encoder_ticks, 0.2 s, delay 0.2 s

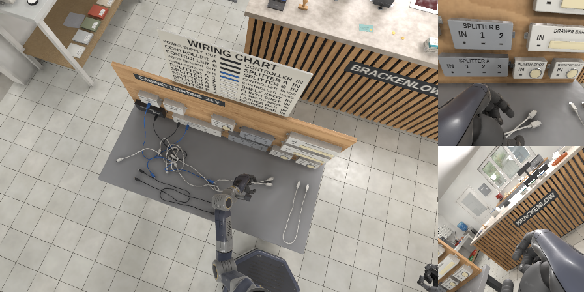R joints 67 27 5 71 83 -105 1, 400 -443 181, 34 93 -15, 94 -34 0, 18, tips 17 24 106, 17 71 108, 7 43 75, -10 40 66, -21 39 59. L joints 65 28 -38 90 58 -76 6, 517 316 117, 14 -63 -76, -98 -22 0, 18, tips 15 -24 124, 15 -70 125, 6 -44 74, -10 -40 66, -21 -39 59. Torso joints 670. Base. Camera 249 405 1402, 30 10 -95, 34 -94 0
2807,2358,2106,2855,2992,854,2065,18,17,24,106,17,71,108,7,43,75,-10,40,66,-21,39,59,2792,2362,1612,3076,2705,1180,2114,18,15,-24,124,15,-70,125,6,-44,74,-10,-40,66,-21,-39,59,670,0,0,2048

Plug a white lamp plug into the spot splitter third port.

2807,2359,2106,2854,2992,854,2065,19,17,24,106,16,71,107,7,43,75,-10,40,66,-22,39,59,2739,2341,1596,3048,2671,1249,2126,18,15,-24,124,15,-70,125,6,-44,73,-10,-41,65,-22,-39,59,670,0,0,2048
